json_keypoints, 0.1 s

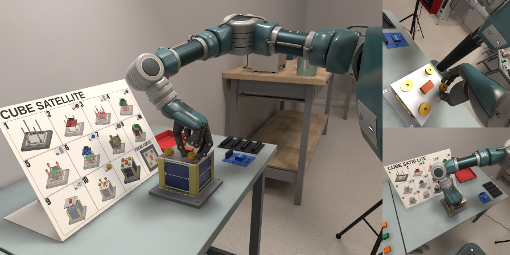R 461 -55 126, 0 1 -100, -99 -14 -1, 21, tips 15 29 124, 25 65 126, 6 65 126, -10 43 56, -22 42 51. Base. Camera 269 620 420, 26 -91 -31, -96 -27 -1
{"arm": {"points": [460.2, -55.4, 246.3, 481.1, -51.8, 126.4, 440.5, -57.6, 126.2], "thumb": [15.4, 29.0, 124.2], "index": [24.9, 64.9, 126.0], "middle": [6.4, 65.2, 125.6], "ring": [-10.0, 43.1, 55.9], "little": [-21.8, 41.6, 51.0]}, "base": [0.0, 0.0, 0.000]}

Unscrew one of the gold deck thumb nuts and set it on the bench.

{"arm": {"points": [460.2, -56.6, 247.8, 481.0, -63.3, 127.9, 440.9, -48.8, 127.7], "thumb": [15.4, 27.8, 124.3], "index": [23.9, 64.9, 125.0], "middle": [6.4, 66.6, 125.2], "ring": [-10.1, 43.4, 55.7], "little": [-21.2, 40.7, 51.7]}, "base": [0.1, -0.1, 0.000]}
